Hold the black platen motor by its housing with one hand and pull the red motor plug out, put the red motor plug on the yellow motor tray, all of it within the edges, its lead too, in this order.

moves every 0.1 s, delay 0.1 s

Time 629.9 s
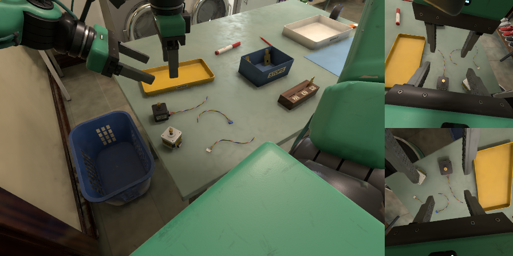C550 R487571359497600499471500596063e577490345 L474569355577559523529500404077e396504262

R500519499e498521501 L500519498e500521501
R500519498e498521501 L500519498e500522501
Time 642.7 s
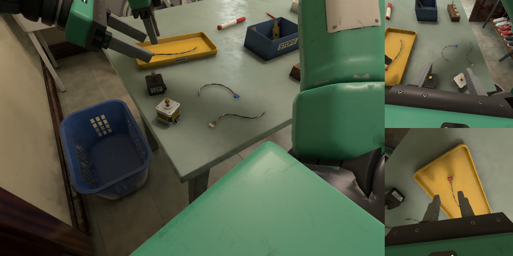C550 R475567393517599500497500600037e553499358 L477550345577559524530500405069e409481249

R511468475500500499503
R508477481
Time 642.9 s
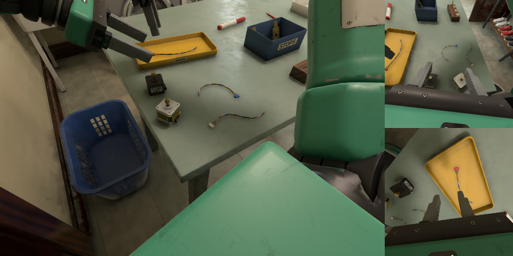C550 R477561389517599501497500600037e555498357 L477550345577559524530500405069e409481249

R505485488
R502493494
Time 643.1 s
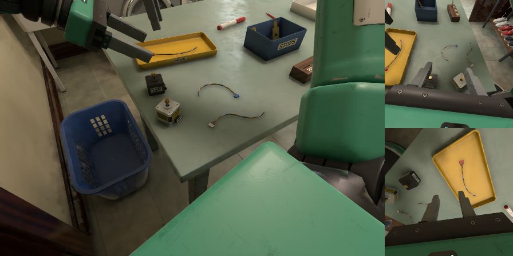C550 R479555384517599501497500600040e558495354 L477549345577559524530500405069e409481249

hold
R500499498
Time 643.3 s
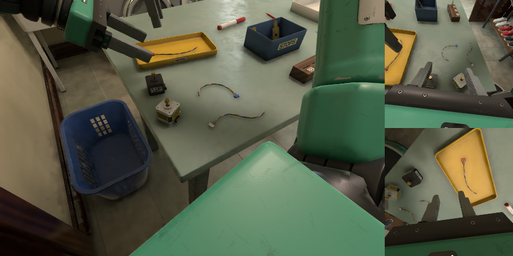C550 R479554384517598500497500600040e558494354 L477550345577559524530500405069e409481249

hold
hold
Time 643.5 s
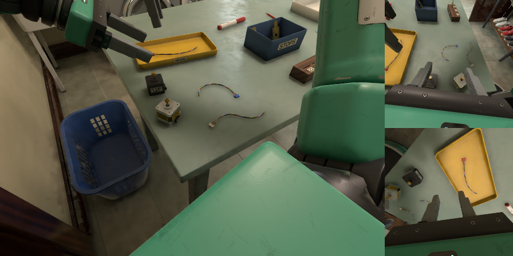C550 R479554383517598500497500600040e558494354 L477550345577559524530500405069e409481249

hold
hold
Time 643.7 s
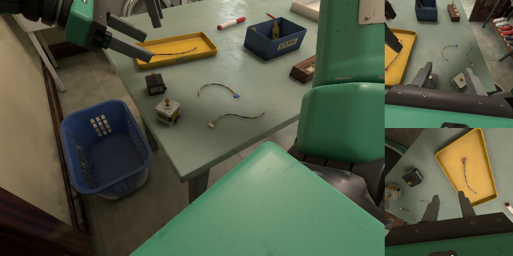C550 R479554383517598500497500600040e558494354 L477550345577559524530500405069e409481249

hold
hold
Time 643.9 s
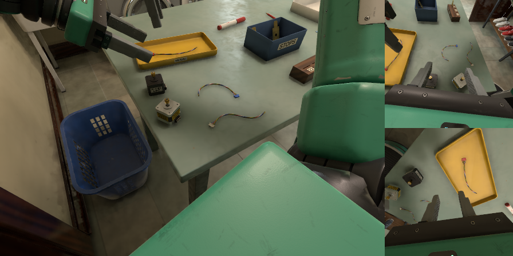C550 R479554383517598500497500600040e558494354 L477550345577559524530500405069e409481249

hold
hold
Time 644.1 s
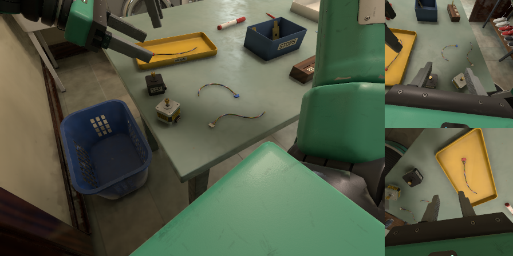C550 R479554383517598500497500600040e558494354 L477550345577559524530500405069e409481249

hold
hold
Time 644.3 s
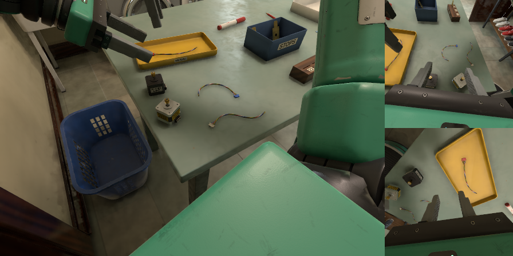C550 R479554383517598500497500600040e558494354 L477550345577559524530500405069e409481249

done
